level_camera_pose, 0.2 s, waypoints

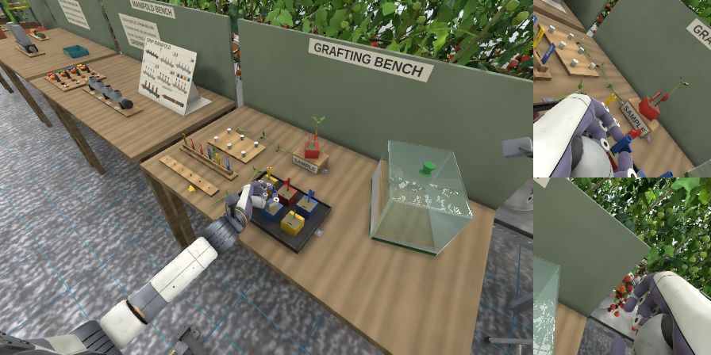R 490 322 305, 27 92 29, 62 -40 67, 20, tips 16 23 106, 17 71 107, 6 44 74, -10 40 66, -21 39 59. L 29 550 489, 91 21 36, 37 -5 -93, 6, tips 18 -32 107, 18 -61 108, 6 -44 66, -10 -42 59, -21 -41 54. Base. Head 15 45. Camera 665, 0 71 71, 100 0 0
R623580326527592529562460567020t500500500i500500500m500500500r500500500l500500500 L507638372591521536537495407006t500500500i500500500m500500500r500500500l500500500 B500500500 E500500

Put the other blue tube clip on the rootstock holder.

R623581326527592529562460567020t500500501 L507637372591521536538495408002t500498498i501504499m500500501r500501501l501501501
